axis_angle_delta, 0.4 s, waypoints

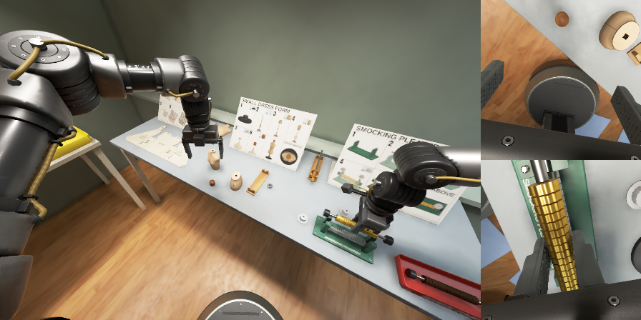R 375 -382 866, 0 0 -100, 87 -49 0, 23. L 585 141 989, 0 0 -100, 0 -100 0, 110. Base. Camera 133 1 1399, 72 1 -69, 2 -100 0

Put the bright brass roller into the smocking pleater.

right position: 0.0 0.0 -3.0; gripper: 0.0
left position: 0.0 0.0 0.0; rotation: 0.02 -0.95 -0.30 0.1
base: 0.0 0.0 0.1
